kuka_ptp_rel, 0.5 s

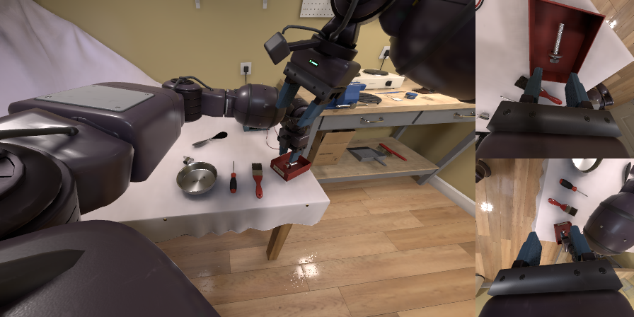R joints 120 29 -59 93 -81 90 -72, 581 153 340, -6 27 -96, 28 93 24, 52. L joints 96 57 -72 84 -95 81 29, 764 196 85, 1 -1 -100, -34 -94 1, 42. Torso joints 128. Camera 272 53 473, 59 47 -65, 63 -78 0

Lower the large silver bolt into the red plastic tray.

L: PTP_REL {A1 3.60, A2 2.08, A3 2.10, A4 1.84, A5 2.78, A6 4.75, A7 0.50}
